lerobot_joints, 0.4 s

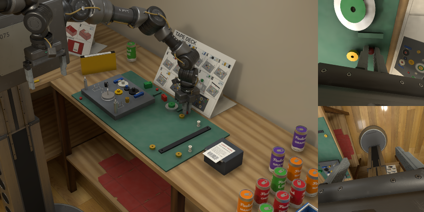R joints 129 6 -86 128 -69 35 -141, 316 -29 534, 0 0 -100, 0 -100 0, 110. L joints 17 70 -59 59 -46 2 58, 275 693 22, 0 0 -100, 26 97 0, 13. Torso joints 928. Base. Camera 1506 -687 1335, -59 57 -57, 70 72 0
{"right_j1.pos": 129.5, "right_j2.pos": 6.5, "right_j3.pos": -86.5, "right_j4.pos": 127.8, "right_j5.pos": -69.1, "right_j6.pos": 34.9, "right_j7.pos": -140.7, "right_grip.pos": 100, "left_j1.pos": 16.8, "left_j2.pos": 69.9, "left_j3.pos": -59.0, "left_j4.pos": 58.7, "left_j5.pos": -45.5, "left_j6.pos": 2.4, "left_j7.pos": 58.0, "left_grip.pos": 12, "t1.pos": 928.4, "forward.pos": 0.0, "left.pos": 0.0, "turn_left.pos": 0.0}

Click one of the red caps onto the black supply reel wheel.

{"right_j1.pos": 129.5, "right_j2.pos": 6.5, "right_j3.pos": -86.3, "right_j4.pos": 128.0, "right_j5.pos": -69.0, "right_j6.pos": 34.9, "right_j7.pos": -140.5, "right_grip.pos": 100, "left_j1.pos": 11.8, "left_j2.pos": 75.7, "left_j3.pos": -57.4, "left_j4.pos": 68.9, "left_j5.pos": -43.2, "left_j6.pos": 1.3, "left_j7.pos": 63.3, "left_grip.pos": 0, "t1.pos": 928.5, "forward.pos": 0.0, "left.pos": 0.1, "turn_left.pos": 0.0}
